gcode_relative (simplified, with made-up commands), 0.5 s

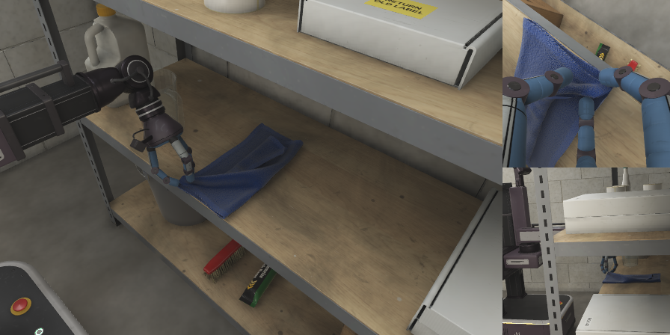R 605 -161 561, -1 -56 -83, 6 83 -56, 31, tips 0 -24 147, 20 12 147, -20 12 146. Camera 223 -709 1176, 55 50 -67, 67 -74 1

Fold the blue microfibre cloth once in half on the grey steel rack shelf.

G91 G1 X0.6 Y20.8 Z22.0 A-6.1 B-13.1 C5.4 S35.7
